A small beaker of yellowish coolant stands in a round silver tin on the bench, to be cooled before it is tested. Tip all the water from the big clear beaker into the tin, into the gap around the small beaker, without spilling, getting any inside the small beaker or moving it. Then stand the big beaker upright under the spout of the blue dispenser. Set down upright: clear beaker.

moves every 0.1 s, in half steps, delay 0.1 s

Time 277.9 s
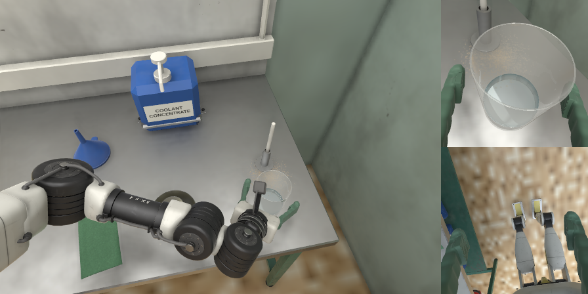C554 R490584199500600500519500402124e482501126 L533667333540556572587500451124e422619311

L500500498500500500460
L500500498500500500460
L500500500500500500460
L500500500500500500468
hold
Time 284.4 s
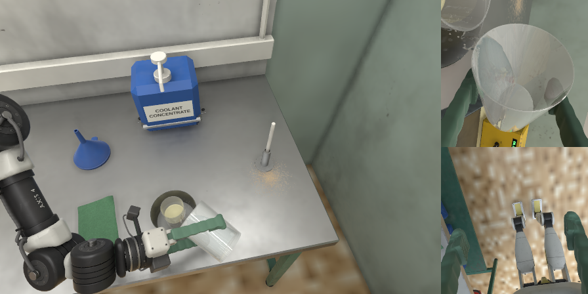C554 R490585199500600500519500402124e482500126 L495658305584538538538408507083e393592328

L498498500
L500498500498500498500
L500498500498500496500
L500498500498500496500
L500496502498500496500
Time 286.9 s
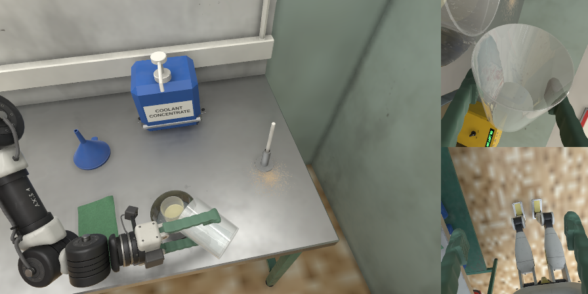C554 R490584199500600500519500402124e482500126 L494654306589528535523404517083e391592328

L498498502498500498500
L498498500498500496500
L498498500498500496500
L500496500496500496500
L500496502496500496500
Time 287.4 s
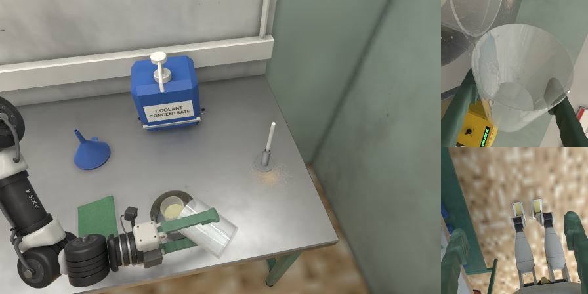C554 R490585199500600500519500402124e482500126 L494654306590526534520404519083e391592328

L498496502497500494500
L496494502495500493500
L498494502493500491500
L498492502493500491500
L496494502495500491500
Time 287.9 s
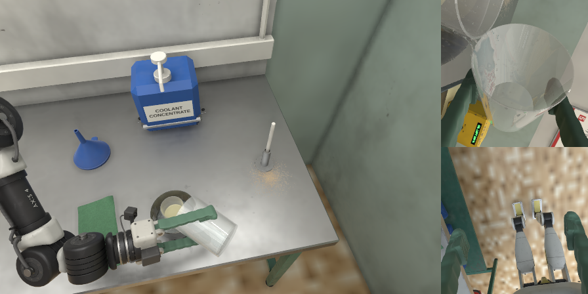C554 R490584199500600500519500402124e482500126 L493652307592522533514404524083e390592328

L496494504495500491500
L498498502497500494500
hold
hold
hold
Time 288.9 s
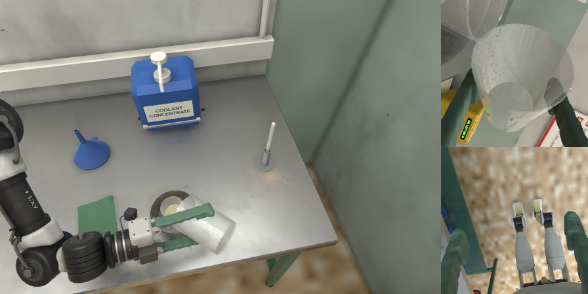C554 R490585199500600500519500402124e482500126 L492651307593518533509404527083e390593328

hold
hold
L502502498504500504500
L504506496507500511500
L506512497510498517500
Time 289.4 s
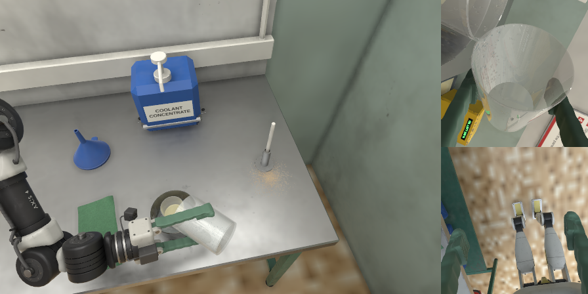C554 R490585199500600500519500402124e482500126 L493652307593519533510404526083e390593328

L507516495514498523500
L509518495519500530500
L512516497523500534500
L517500508522500536500
L522482516520500536500
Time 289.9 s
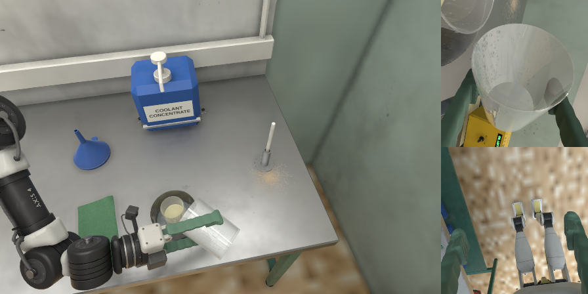C554 R490585199500600500519500402124e482500126 L495656306585537538536407510083e392590329

L516480522515498528500
L508484521510498519500
L504488519507500513500
L502490518505500513500
L503492514505500513500
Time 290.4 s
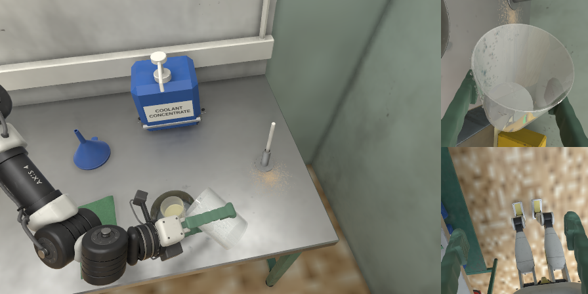C554 R490585199500600500519500402124e482500126 L499651311575548545554416499083e390581331

L503492514507500513500
L500492518507500513500
L497494528507500513500
L493498531507500515500
L491498531509500515500
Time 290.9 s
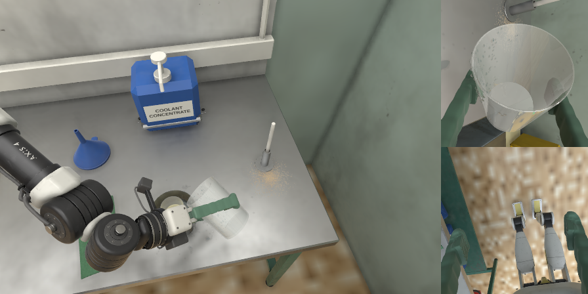C554 R490585199500600500519500402124e482500126 L499649317569554548564423494083e388575331

L491498531509500515500
L493500531507498515500
L483504553510498521500
L468508581517498528500
L454516596519498532500
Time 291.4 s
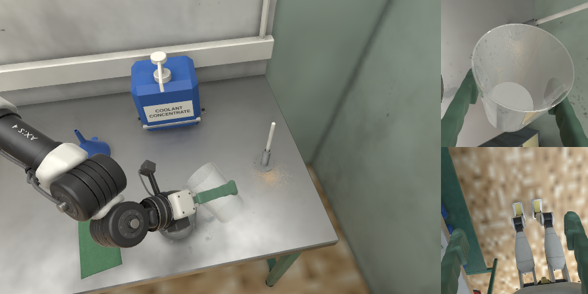C554 R490585199500600500519500402124e482500126 L496648329560559554575435488083e388573332

L446522597519498530500
L442526595517498528500
L440526592517498528500
L441526591517498528500
L441528589519498528500
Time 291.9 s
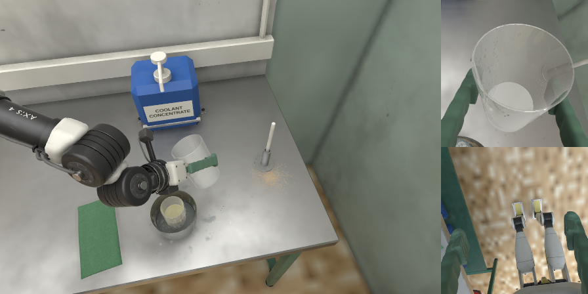C554 R490584199500600500519500402124e483500126 L481654355542563565590460480083e383570331

L441528587519498528500
L441526587519498530500
L446524577519498528500
L460524562518498524500
L471526545514498520500
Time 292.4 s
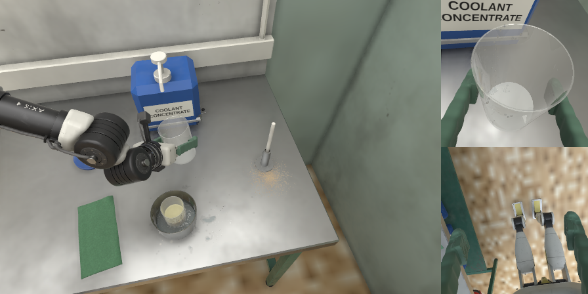C554 R490584199500600500519500402124e483500126 L466662378525559577597489477083e383571331

L483528528511498513500
L490524515505498509500
L498514504
L500506500
hold
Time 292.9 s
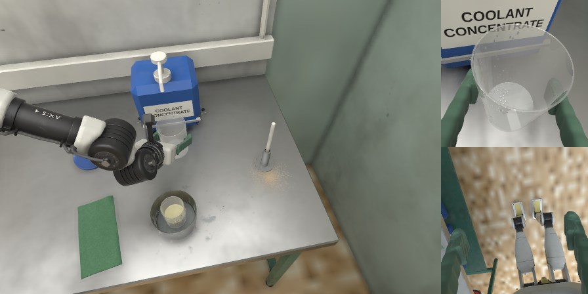C554 R490585199500600500519500402124e482500126 L462667384518556581598500478083e386574331

hold
hold
L500500500502500500527
hold
L500500500500500500500
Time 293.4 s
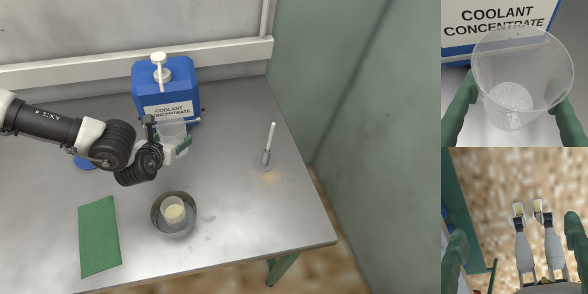C554 R490585199500600500519500402124e482500126 L462667384518556581598500478083e386574331

L500500500
hold
hold
hold
hold
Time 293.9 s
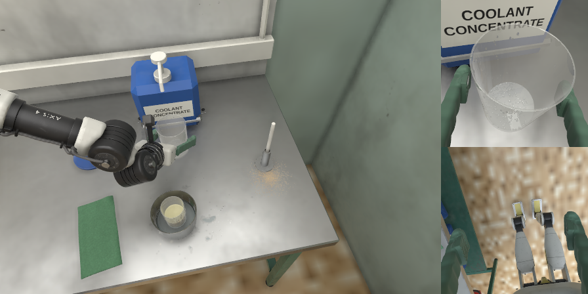C554 R490585199500600500519500402124e482500126 L462668384518556581598500478110e386574331

hold
hold
hold
hold
Le494504499
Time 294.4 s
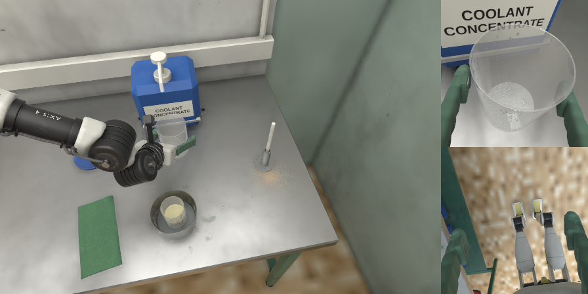C554 R490585199500600500519500402124e482500126 L462667384518556581598500478110e386574331

hold
hold
hold
Le496506498
hold
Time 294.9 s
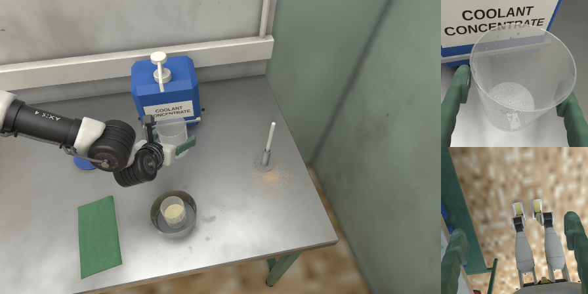C554 R490584199500600500519500402124e482500126 L462667384518556581598500478110e385575331

hold
hold
Le492506499
hold
hold
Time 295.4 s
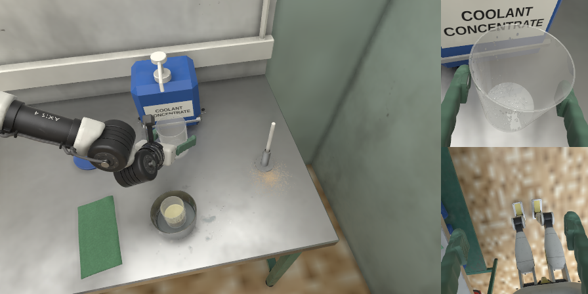C554 R490584199500600500519500402124e482500126 L463667384518556581598500478110e384576331

hold
Le492508499
hold
hold
Le496506498
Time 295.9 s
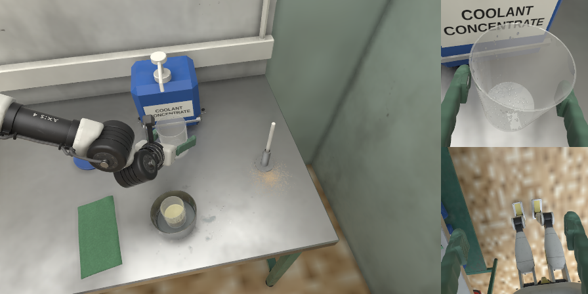C554 R490585199500600500519500402124e482500126 L462668384518556581598500478110e383578331

hold
Le492510497
hold
Le490512497
hold
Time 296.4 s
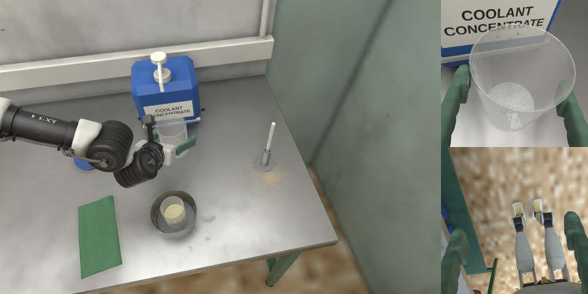C554 R490584199500600500519500402124e482500126 L462667384518556581598500478110e381580330

Le488514497
Le486514497
L498502500e484520494
Le485522492
Le483524492
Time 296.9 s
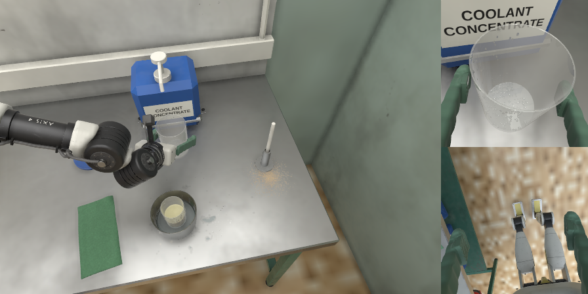C554 R490584199500600500519500402124e482500126 L462667384518556581598500478110e378583329

Le483524492
Le481528490
Le481530488
Le481530488
Le483528488
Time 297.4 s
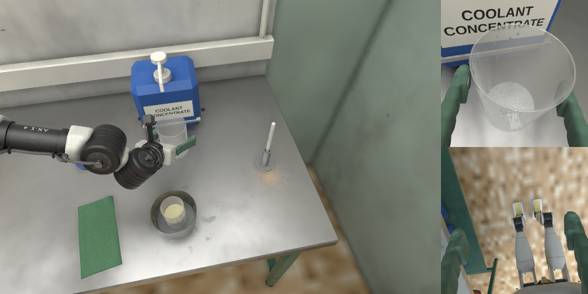C554 R490584199500600500519500402124e483500126 L462667384518556581598500478110e372593326

Le483530486
Le483532484
Le485530484
Le487526487
Le489528485
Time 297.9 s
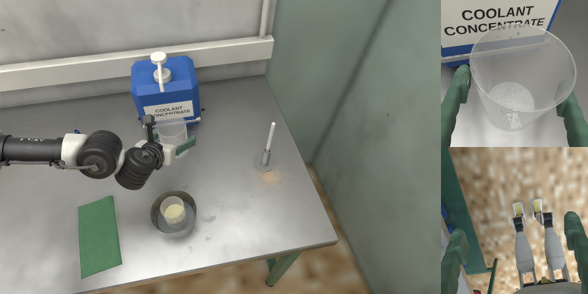C554 R490584199500600500519500402124e483500126 L462667384518556581598500478110e368602321

Le489528485
L500498498e489526485
L499492490
L496482481
L493472471
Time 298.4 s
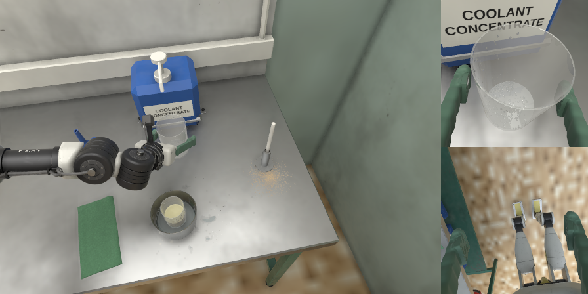C554 R490584199500600500519500402124e482500126 L462666382518556581598500478110e365608318

L492462461
L489452451
L486442442
L486440438
L486440438
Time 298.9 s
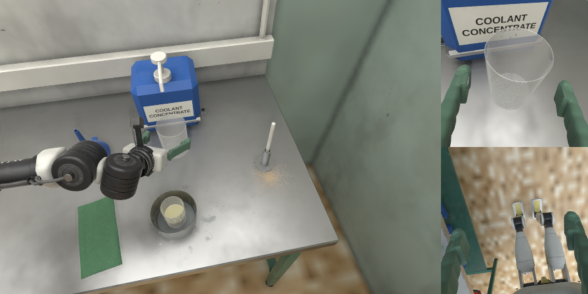C554 R490585199500600500519500402124e482500126 L459653369519556581597500478110e360623306

L488446442e522592424
L491454451e526568438
L494464463e524542460
L496476476
L499490490
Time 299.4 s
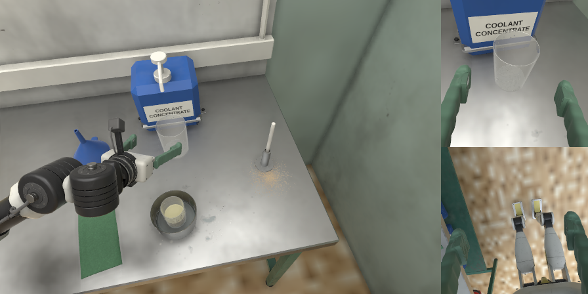C554 R490584199500600500519500402124e482500126 L456641356518556581598500478110e366641290

L500496498
hold
hold
hold
hold
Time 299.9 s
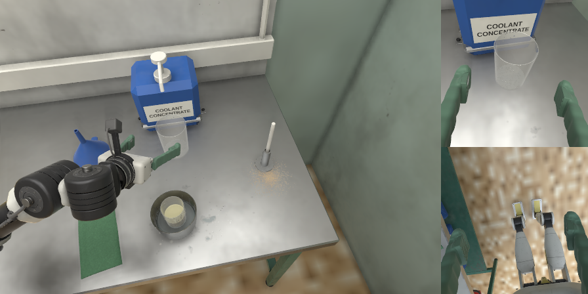C554 R490585199500600500519500402124e483500126 L456640355518556581598500478110e367641290

hold
hold
hold
hold
hold
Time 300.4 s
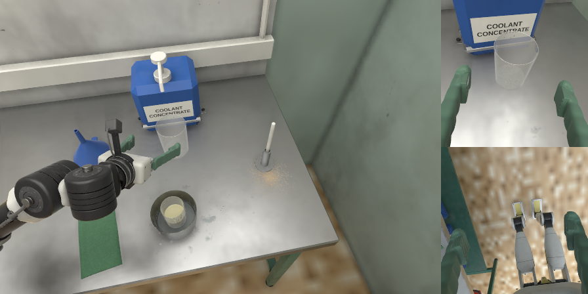C554 R490585199500600500519500402124e483500126 L456640355518556581598500478110e367641290

hold
hold
hold
hold
hold
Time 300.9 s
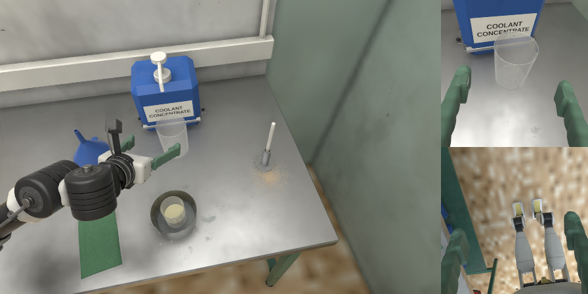C554 R490584199500600500519500402124e483500126 L456640355518556581598500478110e367641290

hold
hold
hold
hold
hold
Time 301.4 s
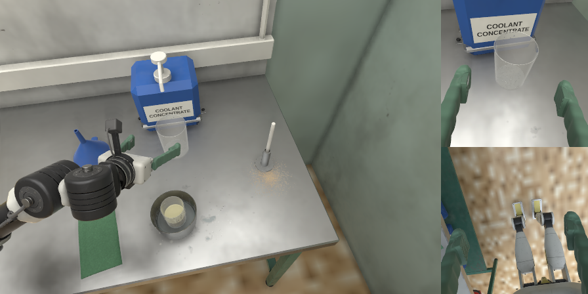C554 R490584199500600500519500402124e483500126 L456640355518556581598500478110e367641290

done
